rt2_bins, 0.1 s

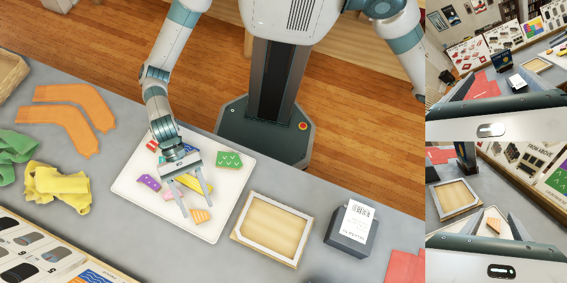R 672 -122 93, 63 52 -57, 63 -77 0, 69. L 453 484 342, 88 -35 -33, -42 -89 -19, 128. Base. Camera 905 39 1115, -40 -16 -90, -27 96 -4

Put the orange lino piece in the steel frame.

0 128 128 127 128 128 128 118 128 128 128 128 128 128 0 128 128 128
